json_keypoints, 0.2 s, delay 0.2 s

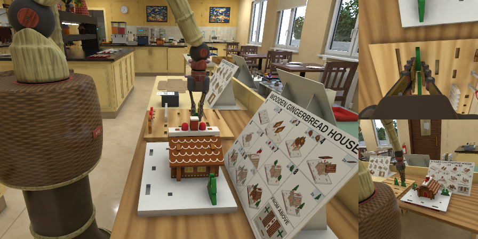R 550 260 95, -1 -1 -100, -99 -16 1, 11. Base. Camera 594 -718 445, -12 93 -35, 99 13 1
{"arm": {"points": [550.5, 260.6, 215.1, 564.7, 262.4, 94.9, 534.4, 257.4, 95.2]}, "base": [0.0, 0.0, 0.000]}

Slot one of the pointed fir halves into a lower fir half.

{"arm": {"points": [550.4, 259.8, 224.1, 559.5, 260.8, 104.0, 539.6, 257.6, 104.2]}, "base": [0.0, 0.1, 0.000]}
